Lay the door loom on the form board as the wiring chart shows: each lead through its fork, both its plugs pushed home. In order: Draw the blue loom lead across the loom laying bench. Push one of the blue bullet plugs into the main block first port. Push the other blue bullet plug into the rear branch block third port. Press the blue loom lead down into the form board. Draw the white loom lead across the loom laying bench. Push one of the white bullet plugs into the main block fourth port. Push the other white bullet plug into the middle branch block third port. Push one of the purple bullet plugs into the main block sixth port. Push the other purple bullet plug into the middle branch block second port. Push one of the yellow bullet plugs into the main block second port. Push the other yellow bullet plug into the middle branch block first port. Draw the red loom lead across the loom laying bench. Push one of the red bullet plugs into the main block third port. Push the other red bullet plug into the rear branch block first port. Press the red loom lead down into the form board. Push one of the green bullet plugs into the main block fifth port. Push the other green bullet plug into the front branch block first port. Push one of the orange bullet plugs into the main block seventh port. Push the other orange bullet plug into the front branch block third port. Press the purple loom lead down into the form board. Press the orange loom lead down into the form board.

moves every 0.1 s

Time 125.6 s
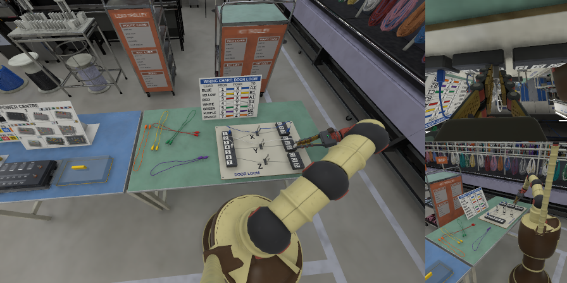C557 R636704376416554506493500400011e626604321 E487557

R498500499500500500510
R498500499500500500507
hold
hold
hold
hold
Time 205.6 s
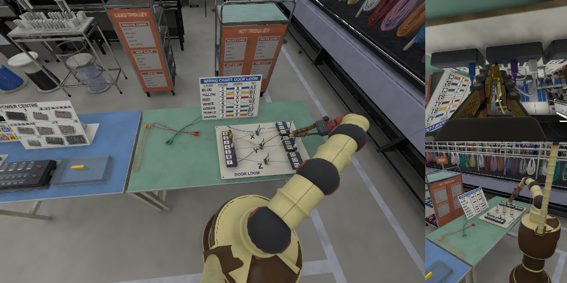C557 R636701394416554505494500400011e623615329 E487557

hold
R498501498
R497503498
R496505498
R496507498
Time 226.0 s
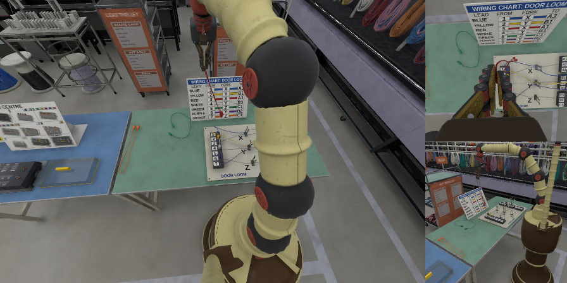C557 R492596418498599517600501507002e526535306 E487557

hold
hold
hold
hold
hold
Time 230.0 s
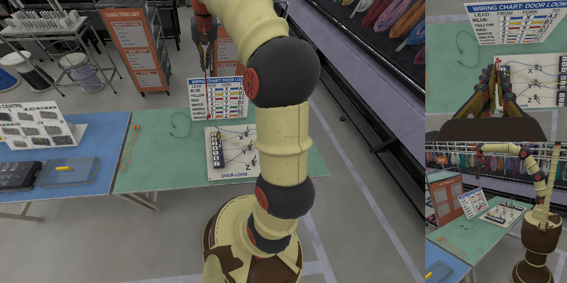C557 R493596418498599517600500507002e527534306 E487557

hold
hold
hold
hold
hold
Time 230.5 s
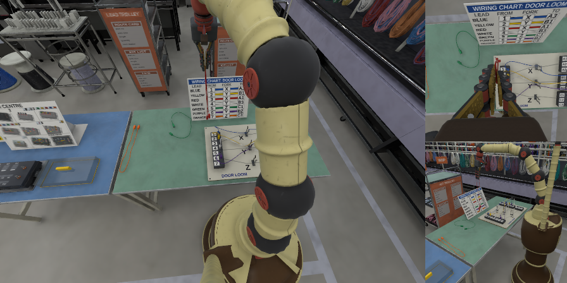C557 R493596418498599517600500507002e527534306 E487557

hold
hold
R501503492500504500500
R501509485500510500500
R499518473500517500500
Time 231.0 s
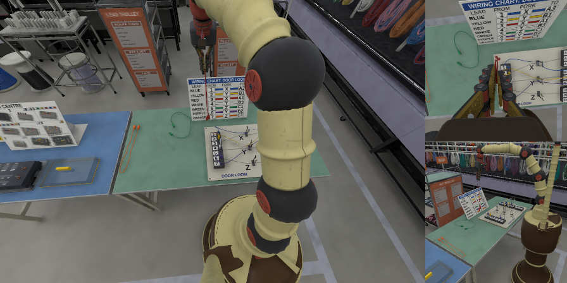C557 R493599414500598517600500497002e527533303 E487557

R497523465500522500500
R493528461500524500500
R490528462500524500500
R487529464500524500500
R484530465499523501500
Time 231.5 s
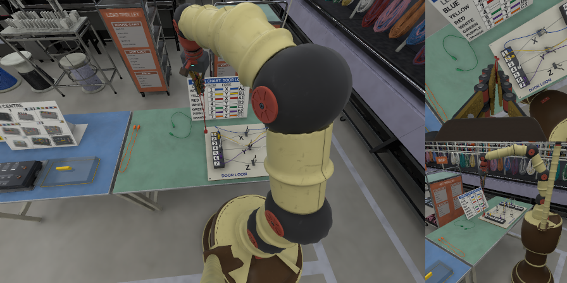C557 R487614396508598517590500457002e527530291 E487557

R480531467499520501500
R476531469499518501500
R471531473499514500500
R467530478500511500500
R462530483500506501500
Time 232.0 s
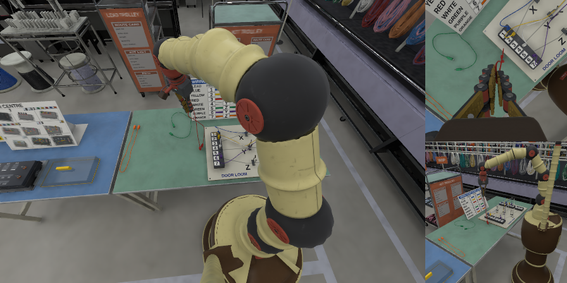C557 R472631383512598513575499434002e522532290 E487557

R458529488
R453525491
R449523492
R445523492500500501500
R444525492
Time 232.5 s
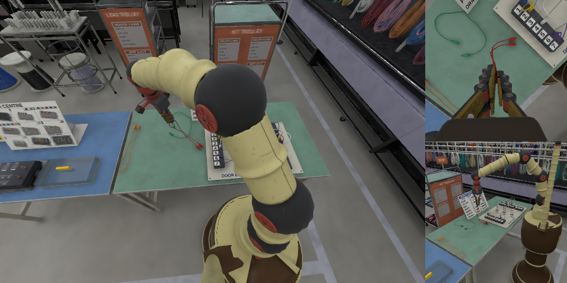C557 R446644379513598513575499433002e508539297 E487557

R444529492
R445533492
R446539492
R448543492
R449546493
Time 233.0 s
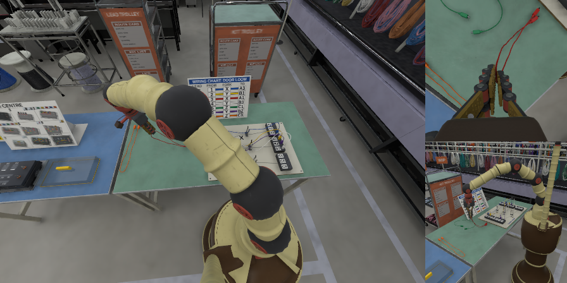C557 R418664375513598513575499433002e488553305 E487557

R450547493
R452548493
R454549493
R457549494
R461548495
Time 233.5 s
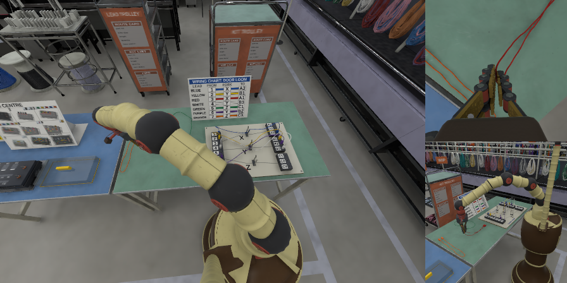C557 R394690372513598513575499433002e468576310 E487557

R466546496
R471542496
R481531497
R489518498
R496505499
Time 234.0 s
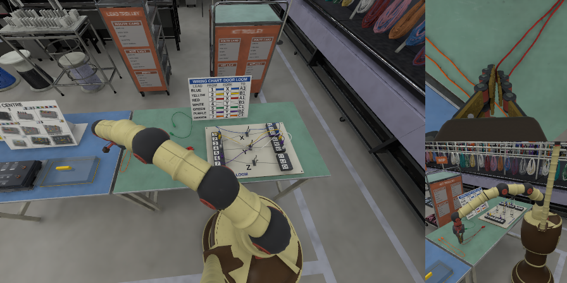C557 R383707371512598513575500434002e458595311 E487557

hold
R502498500
hold
hold
hold
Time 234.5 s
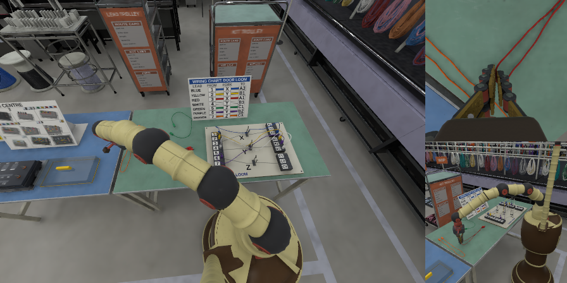C557 R382708371512598513575500434002e457595312 E487557

R501497500
hold
R502497500
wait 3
R501498499500500500527
hold
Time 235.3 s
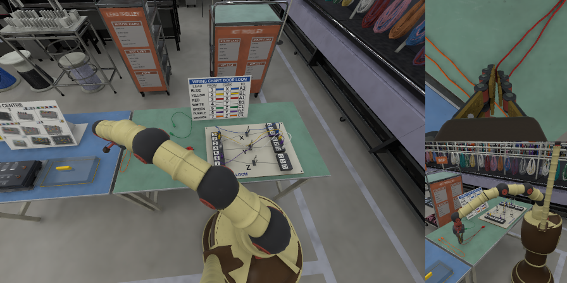C557 R382708372512598513575500434002e457595312 E487557

hold
hold
hold
hold
hold
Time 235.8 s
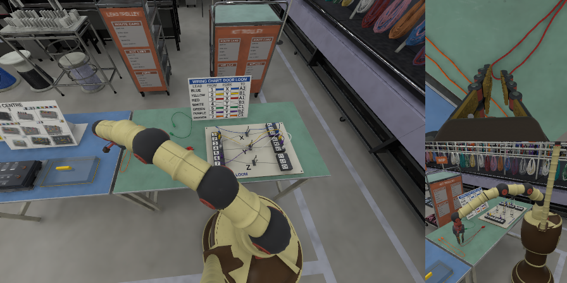C557 R382708371512598513575500434021e457596312 E487557

hold
hold
hold
R502494499
R502487499
R504476499
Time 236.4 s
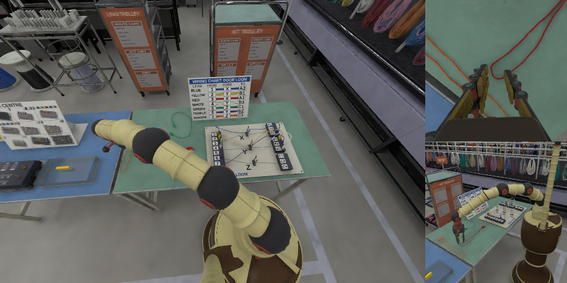C557 R383706371512598513575500434029e458594312 E487557

R509467500501502500500
R521467502502506498489
R536474504503511496500
R547483506504514495500
R552488507505516494500
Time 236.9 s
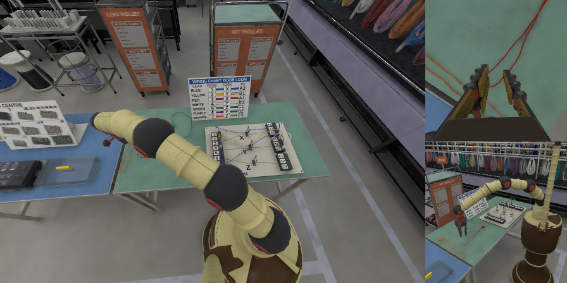C557 R395693373517597515566500425024e464581310 E487557

R555491507505517493500
R557493507504517492500
R559495508503517492500
R562497508503517492500
R562500508503517492500
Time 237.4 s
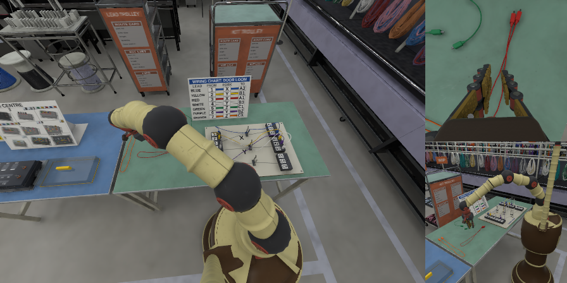C557 R423691377533593515541500409018e474572312 E487557

R560503507503516492500
R557506507502515493500
R554508506502513493500
R551510506501512494500
R548511505501511494500
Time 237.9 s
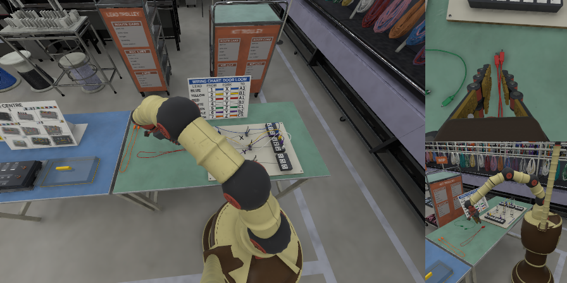C557 R451695380546588508517500401018e482570317 E487557

R539510504501509495500
R528508503501507496500
R517504501
hold
R502498499500500500500
